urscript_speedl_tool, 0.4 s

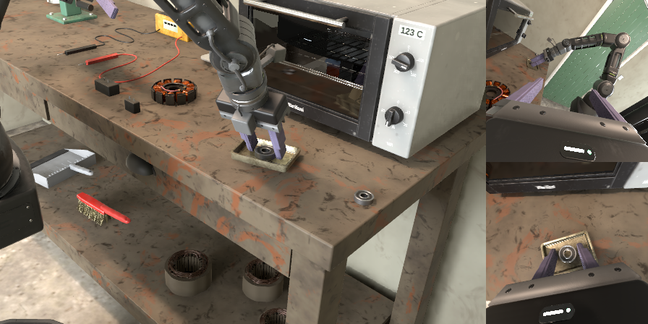R 55 447 828, 25 87 43, 87 0 -49, 48. L -314 246 1061, 50 18 -85, -74 -43 -52, 110. Camera 469, 1 50 86, 100 -3 0

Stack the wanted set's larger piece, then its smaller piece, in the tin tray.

speedl(in_tool([0.036, 0.013, -0.102, -0.03, 0.02, 0.06]), a=5) # right
rq_move(125) # right
speedl(in_tool([0.000, 0.000, 0.000, 0.00, 0.00, 0.00]), a=5) # left
rq_move(0) # left
